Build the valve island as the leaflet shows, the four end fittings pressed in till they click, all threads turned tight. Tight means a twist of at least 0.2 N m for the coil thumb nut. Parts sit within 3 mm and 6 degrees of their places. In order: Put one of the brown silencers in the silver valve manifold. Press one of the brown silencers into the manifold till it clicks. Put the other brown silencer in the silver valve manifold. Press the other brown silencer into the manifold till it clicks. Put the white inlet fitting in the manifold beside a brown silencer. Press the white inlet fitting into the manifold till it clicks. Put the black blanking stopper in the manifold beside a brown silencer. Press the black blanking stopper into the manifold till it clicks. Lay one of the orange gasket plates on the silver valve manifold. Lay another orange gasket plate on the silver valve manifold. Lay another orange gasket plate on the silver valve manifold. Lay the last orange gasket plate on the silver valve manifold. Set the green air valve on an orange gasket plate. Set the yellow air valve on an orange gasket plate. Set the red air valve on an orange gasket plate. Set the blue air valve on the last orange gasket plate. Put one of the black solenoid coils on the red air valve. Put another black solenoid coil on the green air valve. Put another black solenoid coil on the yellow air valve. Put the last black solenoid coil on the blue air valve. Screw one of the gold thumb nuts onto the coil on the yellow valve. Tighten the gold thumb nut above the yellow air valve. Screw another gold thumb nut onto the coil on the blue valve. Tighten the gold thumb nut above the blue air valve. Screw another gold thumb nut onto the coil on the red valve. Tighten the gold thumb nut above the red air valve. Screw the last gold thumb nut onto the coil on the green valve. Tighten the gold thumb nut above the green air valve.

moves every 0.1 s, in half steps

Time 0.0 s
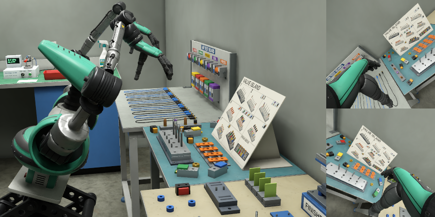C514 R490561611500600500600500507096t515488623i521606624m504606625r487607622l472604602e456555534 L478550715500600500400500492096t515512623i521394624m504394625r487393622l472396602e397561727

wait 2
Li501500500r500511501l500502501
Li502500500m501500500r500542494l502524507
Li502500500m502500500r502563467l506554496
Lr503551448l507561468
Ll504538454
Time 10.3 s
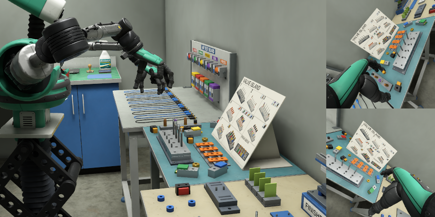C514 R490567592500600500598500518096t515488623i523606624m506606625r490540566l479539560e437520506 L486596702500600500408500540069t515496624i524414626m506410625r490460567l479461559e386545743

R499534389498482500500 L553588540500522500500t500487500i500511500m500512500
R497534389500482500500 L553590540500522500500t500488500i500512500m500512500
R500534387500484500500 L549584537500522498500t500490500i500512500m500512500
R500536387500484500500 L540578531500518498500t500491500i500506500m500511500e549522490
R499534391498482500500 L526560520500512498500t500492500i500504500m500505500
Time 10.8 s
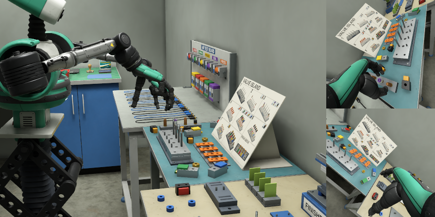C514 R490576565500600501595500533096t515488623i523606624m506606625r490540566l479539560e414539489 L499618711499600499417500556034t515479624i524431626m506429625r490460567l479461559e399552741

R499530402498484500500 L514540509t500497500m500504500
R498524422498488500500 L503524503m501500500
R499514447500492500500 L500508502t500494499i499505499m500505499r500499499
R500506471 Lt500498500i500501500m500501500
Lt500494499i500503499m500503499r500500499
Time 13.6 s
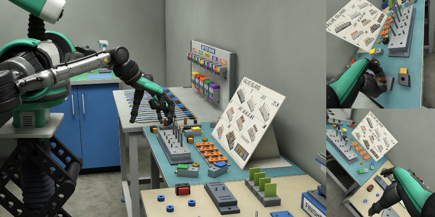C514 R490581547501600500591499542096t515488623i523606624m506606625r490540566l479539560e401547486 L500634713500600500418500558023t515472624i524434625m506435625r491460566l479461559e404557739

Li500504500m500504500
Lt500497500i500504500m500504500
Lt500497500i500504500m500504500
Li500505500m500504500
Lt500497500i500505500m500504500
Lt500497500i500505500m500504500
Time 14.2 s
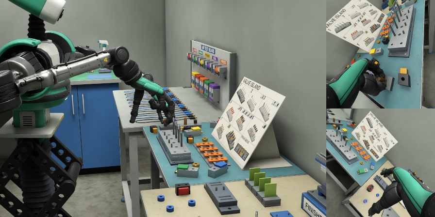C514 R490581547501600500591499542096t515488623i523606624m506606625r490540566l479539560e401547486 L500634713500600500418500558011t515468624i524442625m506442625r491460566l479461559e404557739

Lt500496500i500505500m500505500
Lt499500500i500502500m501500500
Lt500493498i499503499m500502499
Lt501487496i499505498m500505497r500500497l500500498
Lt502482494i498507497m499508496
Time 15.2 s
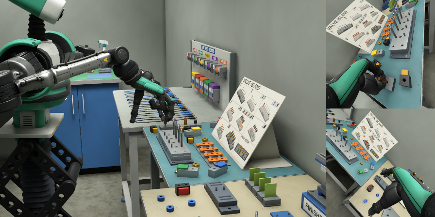C514 R490581547501600500591499542096t515488623i523606624m506606625r490540566l479539560e401547486 L500631713500600500418500558006t515465624i523445625m506444625r490460561l479460555e403556740

L512450445500490500500
L517468420500482500500r500499497l500499498
L521482400500480500500
L524486397500478500500e544502487
L523486401500478500500r500499499l500499499
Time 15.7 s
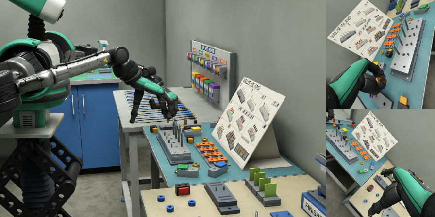C514 R490581547501600500591499542096t515488623i523606624m506606625r490540566l479539560e401547486 L504622693500600500411500546006t515465624i524445625m506444625r490459557l479460552e408555738

L520490408500480500500
L514498427500484500500
L510510453500490500500r499499499l500499499
L505514478
L502510492498498500500
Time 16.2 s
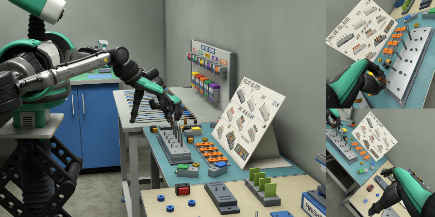C514 R490581547501600500591499542096t515488623i523606624m506606625r490540566l479539560e401548486 L508622677500600501407500536006t515465624i524445625m506444625r490457556l478458551e417558734

hold
hold
hold
hold
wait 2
L496510501498500498500
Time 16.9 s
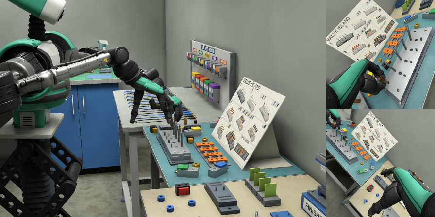C514 R490581547501600500591499542096t515488623i523606624m506606625r490540566l479539560e401548486 L508623677500600500406500535006t515465624i524445625m506444625r490457556l478458551e417558734

L492520500497500495500
L494520501
L500512500
L502508500
L504506501
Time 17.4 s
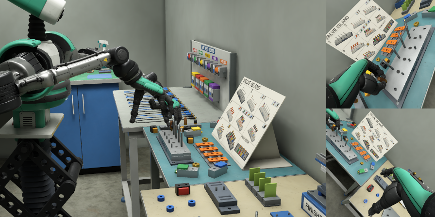C514 R490581547501600500591499542096t515488623i523606624m506606625r490540566l479539560e401548486 L507627677502600498406503535006t515465624i524445625m506444625r490457556l478458551e416559735

L504506501
L504506501
L500506500
L498508500
L498508500
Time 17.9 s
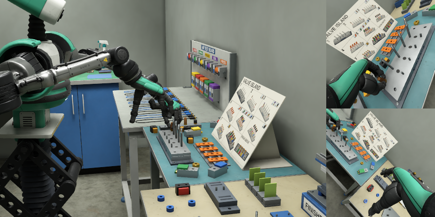C514 R490581547501600500591499542096t515488623i523606624m506606625r490540566l479539560e401548486 L507629677502600498406503535006t516465624i524445625m506444625r490457556l478458551e416560734

L498508500
hold
hold
hold
Lt500492497i499504498m500504498
Lt500501500i500501500m500501500
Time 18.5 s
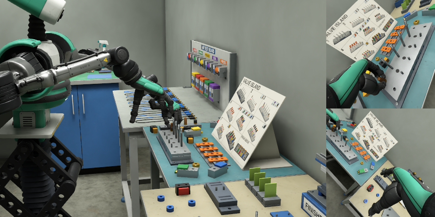C514 R490581547501600500591499542096t515488623i523606624m506606625r490540566l479539560e401548486 L507629677502600498406503535006t515465624i524445625m506444625r490457556l478458551e416560734

Li500499500m500499500
Lt500501500i500498500m500498500
Lt500501500i500497500m500497500
Lt500502500i500497500m500497500
Lt500508500i500489500m500490500r500500503l500501503
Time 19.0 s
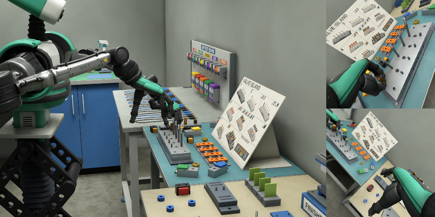C514 R490581547501600500591499542096t515488623i523606624m506606625r490540566l479539560e401548486 L507629677502600498406503535012t515468624i524441626m506440625r490457556l478458551e416560734

Lt500510500i500488500m500489500r500501504
Lt500507500r500502507l501502506
Ll501501503
Lr500499503l500500503
Lr500500502l500500502
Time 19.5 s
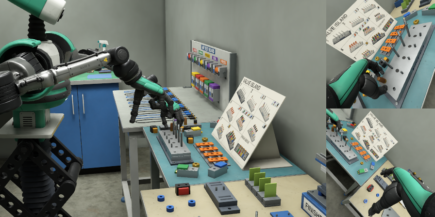C514 R490581547501600500591499542096t515488623i523606624m506606625r490540566l479539560e401548486 L507629677502600498406503535032t515477624i524430626m506430625r490459563l478460556e416560734

Lr500500502
Lr500501503
Lr500500501l501500501
Lr500501501
L500488500
L500470500502500502500l500501501
L507456497
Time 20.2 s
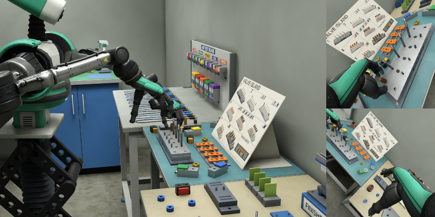C514 R490581547501600500591499542096t515488623i523606624m506606625r490540566l479539560e401548486 L507627677502600499406502535033t515477624i524429626m506430625r490460566l479460559e416560734

L516454493503500503500
L524468491
L531492488
L526512491
L513524495
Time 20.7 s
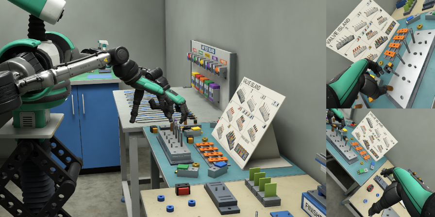C514 R490581547501600500591499542096t515488623i523606624m506606625r490540566l479539560e401548486 L513622675500600500406500535033t515477624i524429626m506430625r490460566l478461559e421559732

L502526500e507502495
L498536502
L497540503t500499501
L499538504
L499530506t502497501
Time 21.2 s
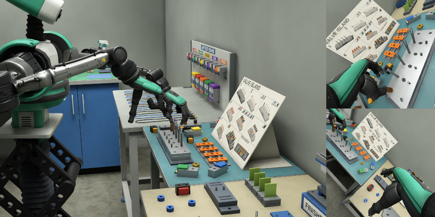C514 R489581547501600500591499542096t515488623i523606624m506606625r490540566l479539560e401548486 L513622674501600500406501535034t513479624i524429626m506430625r490460566l478461559e423559731

L501514506
L494500507t503497501
L486488509t502497501
L475488511
L469496510t500500499
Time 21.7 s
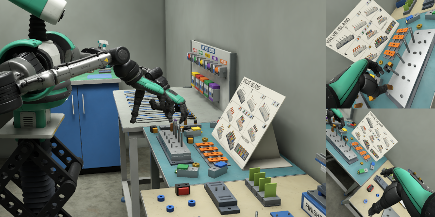C514 R490581547501600500591500542096t515488623i523606624m506606625r490540566l479539560e401548486 L512621675500600500406499535031t516475625i524429626m506430625r490460566l478461559e420558733

L474514509t499501499
L487530505
L495538503
L500538500t500501500
L500528500
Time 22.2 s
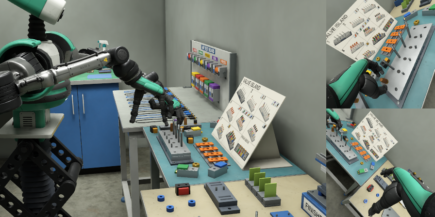C514 R490581547501600500591499542096t515488623i523606624m506606625r490540566l479539560e401548486 L507628677500600500406500535032t515476624i524429626m506430625r490460566l478461559e417560734

hold
hold
hold
hold
Lt500498500i500503500m501503500
Lt500496500i500506500m501505500
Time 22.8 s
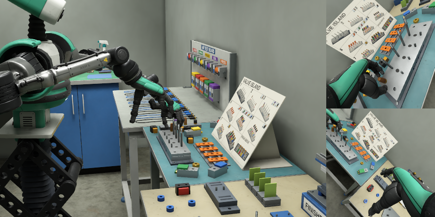C514 R490581547501600500591499542096t515488623i523606624m506606625r490540566l479539560e401548486 L507629677500600500406500535030t515476624i524431626m506431625r490460566l478461559e417560734

Lt500496500m500505500
Lt500496500i500506500m500505500
Lt500496500i500506500m500505500
Li500506500m500505500
Lt500496500i500506500m500505500
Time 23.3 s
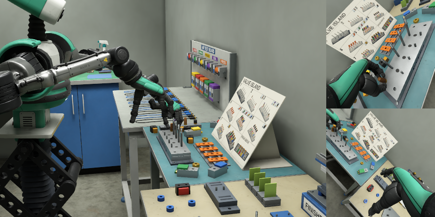C514 R490581547501600500591499542096t515488623i523606624m506606625r490540566l479539560e401548486 L507629677500600500406500535015t515470624i524440626m506439625r490460566l478461559e417560734

Lt500496500i500506500m500505500
Lt500496500i500506500m500505500
Lt500496500i500504500m500505500
Lt500499500i499503499m500501500
Lt500493498i498505498m500503498r500499499l501500499
Lt501486495i498508496m499506496r500500497l501500497
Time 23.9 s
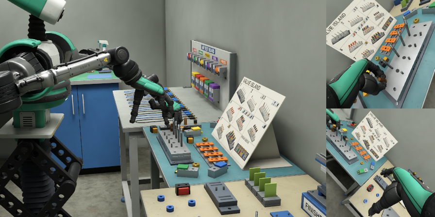C514 R490581547501600500591499542096t515488623i523606624m506606625r490540566l479539560e401548486 L507629677500600500406500535008t515467624i524445626m507443626r490460566l479461559e417560734

Lt501485495m499507496
Lt502485495i498509497m499508497r500500497l501500497
L500496500i498509497r500500497l501499497
L500494500t502485495r500500497
L500492500r500500497l500500498
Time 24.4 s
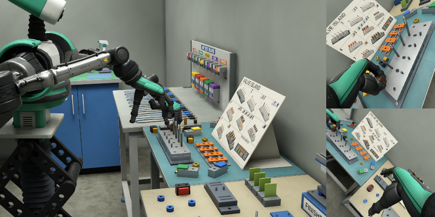C514 R490581547501600500591499542096t515488623i523606624m506606625r490540566l479539560e401548486 L507629677500600500406500535006t515466624i524446626m506444626r490460561l479460554e417560734

Lt502483494i497510496m500508496r500499497l500500498
L500492500l500500498
Lr500499498l500499498
Lr500499498
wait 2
Lt501491497i499505498m500504498
L500492500t500499500i500501500m500501500r500500501
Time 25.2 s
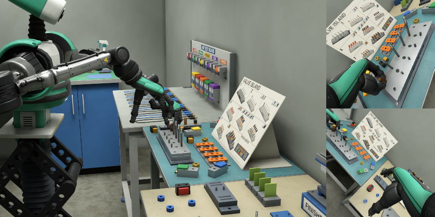C514 R490581547501600500591499542096t515488623i523606624m506606625r490540566l479539560e401548486 L507629677500600500406500535007t515466624i524445626m506444626r490459557l479459551e417560734

Lt500501500i500499500m500499500
Lt500501500i500498500m500498500
Lt500501500i499498500m500497500
Lt500502500i499497500m500497500
Lt500508499i500489499m500491499r500500502l500501503
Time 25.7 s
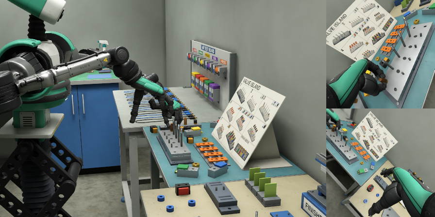C514 R490581547501600500591499542096t515488623i523606624m506606625r490540566l479539560e401548486 L508628677501600500406501535014t515470625i523442626m506440626r490459558l479459552e417560734

Lr500502503
Lt500504500r500501506
Lt500499500l500501505
hold
Lr500500502
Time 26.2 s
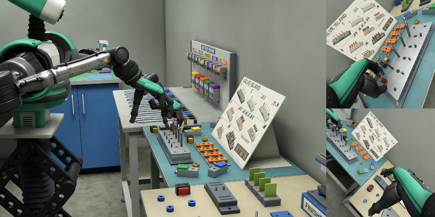C514 R490581547501600500591499542096t515488623i523606624m506606625r490540566l479539560e401548486 L507628677500600500406500535026t515474624i524432625m506433625r490460564l478461558e417560734

Li500501500r500500502l501500502
L500498500
L500488500
L500470500
L501450504
L504438511500502500500
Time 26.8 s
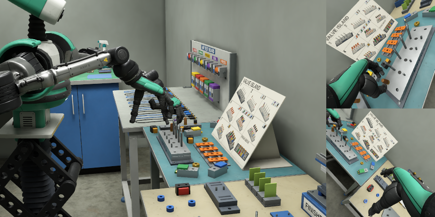C514 R490581547501600500591499542096t515488623i523606624m506606625r490540566l479539560e401548486 L508623677501600500406500535025t515473624i524433625m506433625r490460566l479461560e417558734

L513448534500506500500
L527474565500512502500
L538496590500516502500e502490500
L542506599500518500500
L542508599500520500500
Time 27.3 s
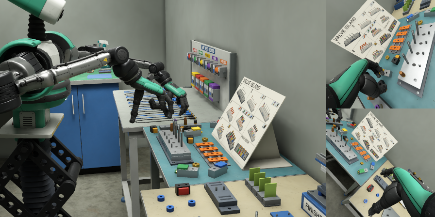C514 R490581547501600500591499542096t515488623i523606624m506606625r490540566l479539560e401547486 L515617693500600500410500545025t515473624i524433625m506433625r490460566l479461560e416555735

L540510599500520500500
L537510594500518500500
L535514585500516498500
L527520565500512498500
L516524540502508498500
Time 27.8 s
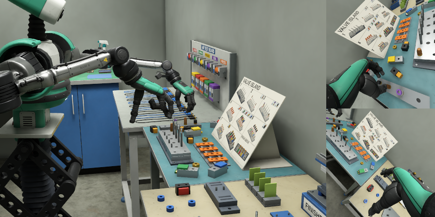C514 R490581547501600500591499542096t515488623i523606624m506606625r490540566l479539560e401547486 L524620715500600499418500557025t515473624i524433625m506433625r490460566l479461560e423559730

L506520518
hold
L500502500500500500500
hold
hold
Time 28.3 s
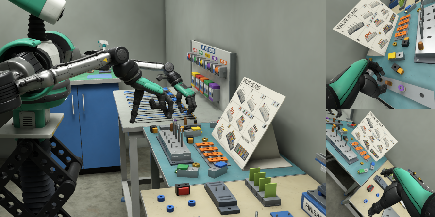C514 R490581547501600500591499542096t515488623i523606624m506606625r490540566l479539560e401547486 L525623717500600500419500558025t515473624i524433625m506433625r490460566l479461560e425561729

hold
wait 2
L500516502
L500534502
L500548502
L500546502
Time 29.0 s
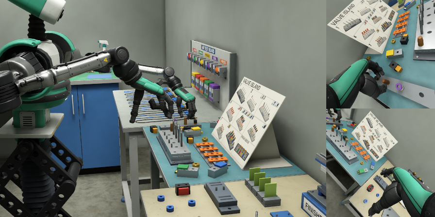C514 R490581547501600500591499542096t515488623i523606624m506606625r490540566l479539560e401547486 L525630718500600500419500558025t515473624i524433625m506433625r490460566l479461560e426563728

L500536500
L500524500
L500512500
hold
hold
hold
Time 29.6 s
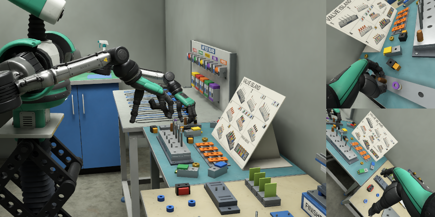C514 R490581547501600500591499542096t515488623i523606624m506606625r490540566l479539560e401547486 L525634717500600500419500558025t515473624i524433625m506433625r490460566l479461560e426566726

Lt500499500i500502500m500502500
Lt500497500i500504500m500504500
Li500504500m500504500
Lt500497500i500504500m500504500
Lt500497500i500504500m500504500
Li500504500m500504500
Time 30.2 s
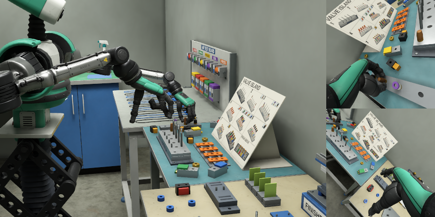C514 R490581547501600500591499542096t515488623i523606624m506606625r490540566l479539560e401547486 L525634717500600500419500558015t515469624i524439625m506439625r490460566l479461560e426566726

Lt500497500i500504500m500504500
Lt500497500i500504500m500504500
Li500505500m500504500
Lt500501500i500505500m500500501
Li500502500m500501500
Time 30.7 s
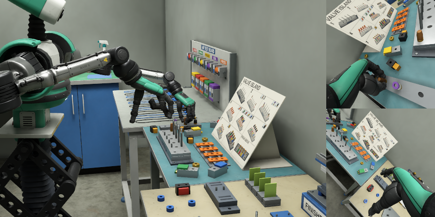C514 R490581547501600500591499542096t515488623i523606624m506606625r490540566l479539560e401547486 L525634717500600500419500558010t515469624i524445626m506443626r490460566l479461560e426566726

Lt500493498i499502499m500503498r500500499l500499499
Lt501485496i498503498m499506497r500500497l500500498
Lt501487496l501500497
L500496500i499505498r500500497l501500497e502490502
L500478500i499506498r500500497
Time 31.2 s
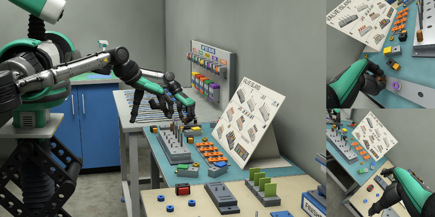C514 R490581547501600500591499542096t515488623i523606624m506606625r490540566l479539560e401547486 L525634717500600500419500558007t516465623i524444625m506444625r491460563l479461556e426565727

L500456500m500506497l500500498
L500436500t500489497i499506498r500500497l500500498
L500426500l500500498
L499422494r500500497l500499498
L499422484500498500500t501488496l500499498
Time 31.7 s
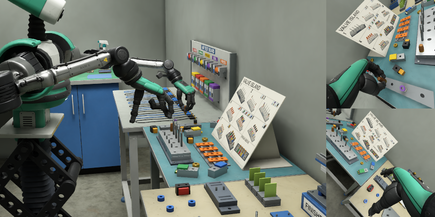C514 R490581547501600500591499542096t515488623i523606624m506606625r490540566l479539560e401548486 L525618717500600500419500558006t515466624i524445625m506444625r491460559l479460553e424559730

L499428459m500507497r499499498
L497440436500496500500t501487496i498506497l500499499
L495462409500494502500i498507497l500499499e495478505
L494480396500492502500t501486496r500499499
L494494386500492500500t501485495m500508496l500499499
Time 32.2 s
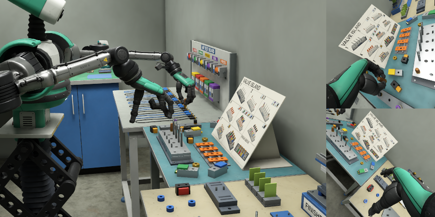C514 R490581547501600500591499542096t515488623i523606624m506606625r490540566l479539560e401547486 L524607697500600500416499554006t516465624i524445625m506444625r490459557l478459551e423554732

L495498382500492500500r500498499
L495500382500492500500
L495500382498492500500
L495500382498490500500e534498475
L495498382498490500500e542494468
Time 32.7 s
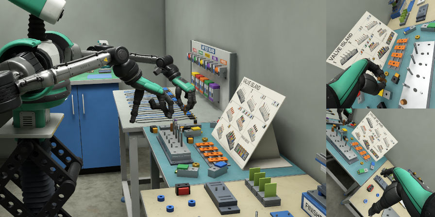C514 R490581547501600500591499542096t515488623i523606624m506606625r490540566l479539560e401547486 L522607671500600500413500549006t516465624i524445625m507444625r490457556l478458551e429554727

L495498382500492500500e545496463
L492500384500492500500e548502455
L492500384500492500500e550502449
L494498384500490500500
L495498382500492500500
